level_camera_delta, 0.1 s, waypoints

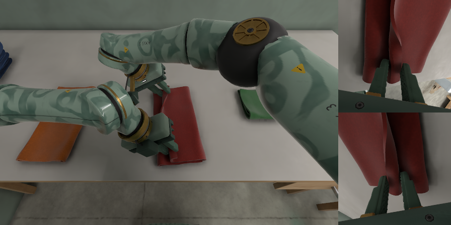R -19 389 370, 51 84 17, -86 52 1, 20. L 1 388 161, 51 86 1, 86 -50 8, 20. Base. Head 0 54. Camera 1227, 0 81 58, 100 0 0

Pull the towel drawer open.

R478497498500497521500 L478497498500500520500 B500500500 E500501
